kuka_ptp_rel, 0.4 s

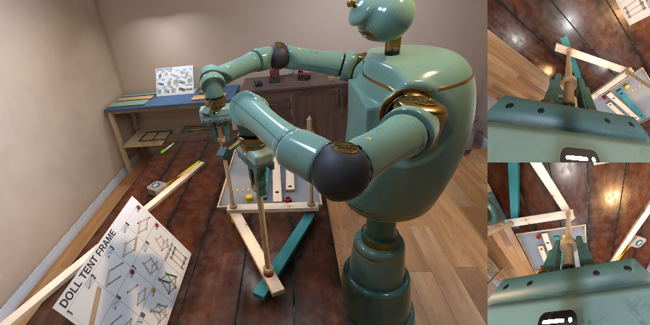R joints 106 10 -105 63 -104 103 -77, 537 -68 369, 0 0 -100, 100 8 0, 29. L joints 101 56 -90 117 -120 116 53, 386 248 371, 0 0 -100, 51 -86 0, 29. Torso joints 547. Base. Camera 292 934 825, 15 -86 -48, -99 -11 -12

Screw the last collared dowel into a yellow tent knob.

R: PTP_REL {A1 -0.05, A2 -0.01, A3 0.44, A4 -0.25, A5 -0.49, A6 0.57, A7 10.33}
R: GRIP(0.0)
L: GRIP(18.9)
